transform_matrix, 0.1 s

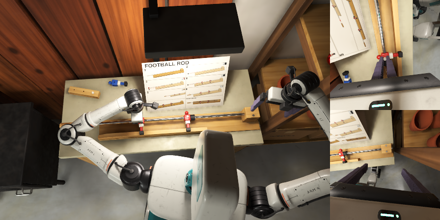R 414 -259 303, 0 0 -100, 0 -100 0, 128. L 338 298 106, 0 0 -100, -97 -25 0, 11. Base. Camera 9 108 1216, 33 6 -94, 19 -98 0
right matrix: 1.000 -0.001 0.002 0.414 -0.001 -1.000 0.002 -0.259 0.002 -0.002 -1.000 0.303; gripper: 0.128
left matrix: 0.254 -0.967 0.000 0.338 -0.967 -0.254 -0.005 0.298 0.005 0.001 -1.000 0.106; gripper: 0.011
base: 0.000 0.000 0.000

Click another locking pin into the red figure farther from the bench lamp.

right matrix: 1.000 -0.001 0.001 0.414 -0.001 -1.000 0.001 -0.259 0.001 -0.001 -1.000 0.303
left matrix: 0.255 -0.967 -0.001 0.338 -0.967 -0.255 -0.002 0.298 0.002 0.002 -1.000 0.102; gripper: 0.000
